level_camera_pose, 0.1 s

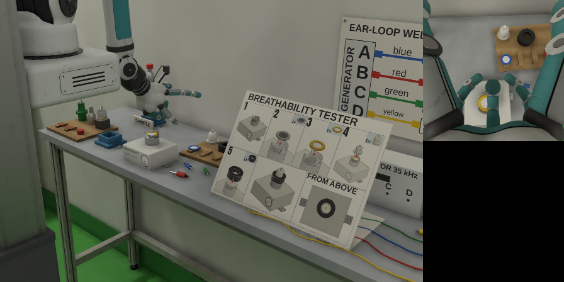R -131 490 1472, 48 74 47, 0 53 -85, 98, tips 0 -119 127, 110 -36 130, 18 25 146, 12 -18 94, -29 -10 146. Camera 624, 0 36 93, 100 0 0
R467623618548574547500553415098t500500500i500500500m500500500r500500500l500500500

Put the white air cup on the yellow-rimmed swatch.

R478626624553570548499557418098i501500499m500500499
